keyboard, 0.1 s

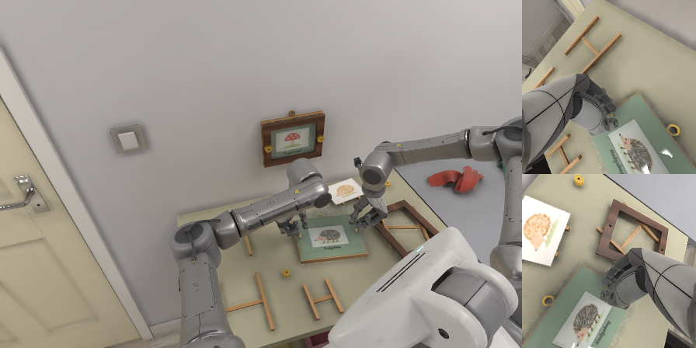R 272 840 740, -53 84 -5, 84 54 9, 10, tips 17 39 133, 26 66 135, 7 63 134, -11 47 60. L 89 836 719, 47 88 5, 88 -47 9, 14, tips 16 -35 135, 25 -64 135, 7 -66 136, -11 -43 71. Base. Camera 898, -3 65 76, 100 4 0

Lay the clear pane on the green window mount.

R> d1 r3 x10 L> r1 x4
